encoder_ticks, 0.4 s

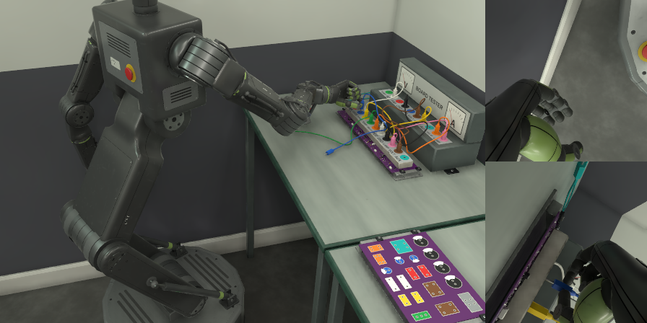R joints 47 12 -61 55 -39 -56 12, 702 -214 873, 52 -83 -19, 85 53 -3, 1, tips 18 34 106, 19 56 108, 6 45 63, -11 43 56, -22 41 51. L joints -33 11 -1 44 9 -29 37, -161 304 439, -69 -32 -65, -40 -58 71, 36, tips 15 -21 124, 21 -72 126, 4 -73 125, -12 -73 122, -27 -75 109. Torso joints 446. Base. Camera -602 -1142 1668, 53 64 -55, 77 -64 -1
2583,2184,1359,2678,1603,1412,2179,1,18,34,106,19,56,108,6,45,63,-11,43,56,-22,41,51,1670,2171,2033,2547,2155,1719,2473,36,15,-21,124,21,-72,126,4,-73,125,-12,-73,122,-27,-75,109,446,0,0,2048

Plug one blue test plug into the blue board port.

2581,2180,1357,2666,1596,1417,2189,0,18,43,102,20,46,102,6,45,63,-10,43,56,-22,41,51,1670,2171,2033,2547,2155,1719,2473,37,15,-21,125,21,-72,126,4,-73,125,-12,-73,122,-27,-76,110,446,0,0,2048
